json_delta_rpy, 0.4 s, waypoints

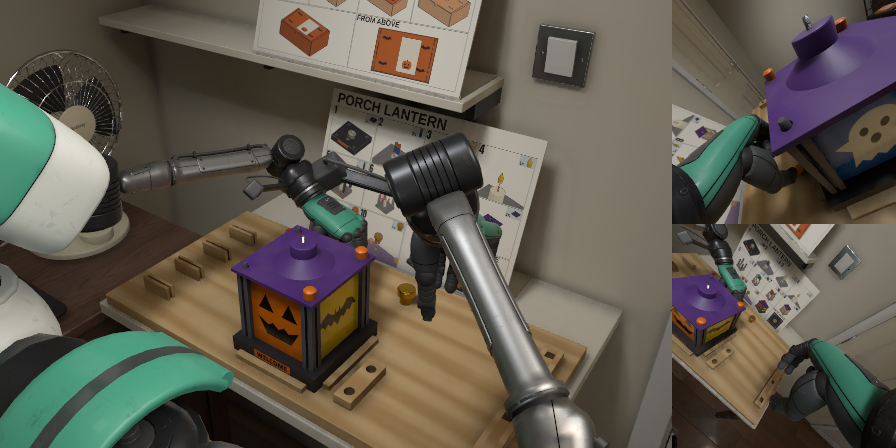R 413 -251 1117, 0 0 -100, 98 19 0, 40, tips 15 19 124, 24 74 126, 7 74 125, -10 40 66, -21 39 60. L 613 19 910, -10 -21 -97, -1 98 -21, 17, tips 15 -24 124, 16 -69 125, 6 -44 75, -10 -40 66, -22 -39 60. Base. Camera -119 -508 1556, 69 51 -52, 59 -81 0

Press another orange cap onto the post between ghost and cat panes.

{"right": {"position": {"x": 0.4, "y": 0.0, "z": -0.3}, "rotation": {"roll": 0.0, "pitch": 0.0, "yaw": -0.1}, "grip": 0.41, "thumb": {"thumb_x": 0.1, "thumb_y": 0.0, "thumb_z": -0.3}, "ring": {"ring_x": -0.1, "ring_y": 0.3, "ring_z": -0.9}, "little": {"little_x": 0.2, "little_y": 0.1, "little_z": 0.1}}, "left": {"position": {"x": 0.8, "y": -0.2, "z": -16.7}, "rotation": {"roll": 0.5, "pitch": -0.1, "yaw": 0.5}, "thumb": {"thumb_x": -0.1, "thumb_y": 0.0, "thumb_z": 0.4}, "index": {"index_x": -0.1, "index_y": 0.2, "index_z": 0.5}, "middle": {"middle_x": -0.1, "middle_y": -0.2, "middle_z": -0.6}, "ring": {"ring_x": -0.2, "ring_y": -0.6, "ring_z": 0.3}, "little": {"little_x": 0.4, "little_y": -0.3, "little_z": -0.4}}, "base": {"forward": 0.1, "left": 0.0, "turn_left": 0.0}}
